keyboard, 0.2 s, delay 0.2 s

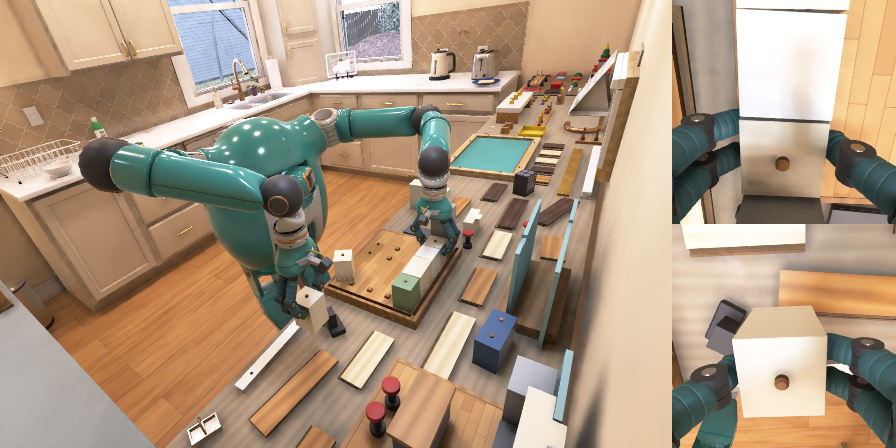R -122 475 518, 0 100 0, -58 0 -81, 43, tips 0 -31 146, 12 29 146, -12 29 146. L 189 548 761, 1 100 -1, -81 1 59, 43, tips 0 30 145, 12 -30 147, -12 -30 146. Base. Camera 639, -7 51 86, 99 13 0

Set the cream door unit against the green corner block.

R> x15 L> z9 thumb 0 4 0 index 0 -3 0 middle 0 -4 0
